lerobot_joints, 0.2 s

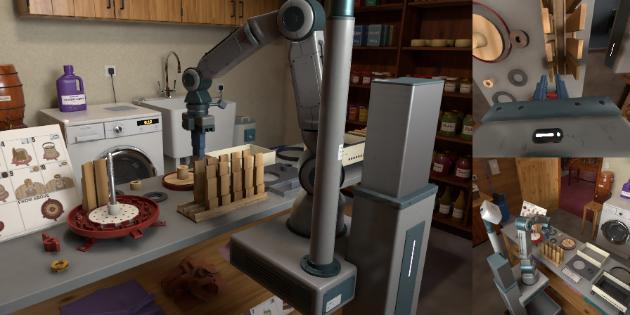R joints -44 5 -23 118 3 57 108, 416 146 946, 0 0 -100, -100 -3 0, 16. Torso joints 402. Base. Camera -539 772 1265, 74 -61 -28, -63 -78 1
{"j1.pos": -43.5, "j2.pos": 5.4, "j3.pos": -22.6, "j4.pos": 118.0, "j5.pos": 2.7, "j6.pos": 57.0, "j7.pos": 108.0, "grip.pos": 15, "t1.pos": 402.2, "forward.pos": 0.0, "left.pos": 0.0, "turn_left.pos": 0.0}

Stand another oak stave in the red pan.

{"j1.pos": -43.2, "j2.pos": 6.4, "j3.pos": -22.5, "j4.pos": 119.2, "j5.pos": 3.2, "j6.pos": 54.9, "j7.pos": 107.9, "grip.pos": 28, "t1.pos": 402.1, "forward.pos": 0.0, "left.pos": 0.0, "turn_left.pos": 0.0}
